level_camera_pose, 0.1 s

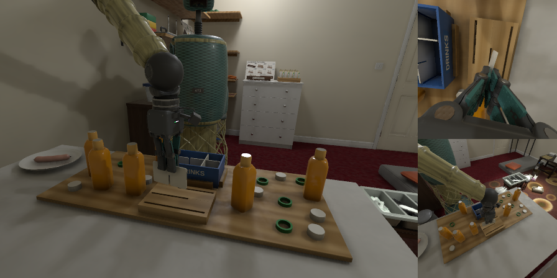R -99 245 512, 1 100 -1, -40 -1 -92, 2. Camera 373, 1 32 95, 100 -3 0
R475561378501600499460499408002

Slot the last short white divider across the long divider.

R476557381501600499445499416000
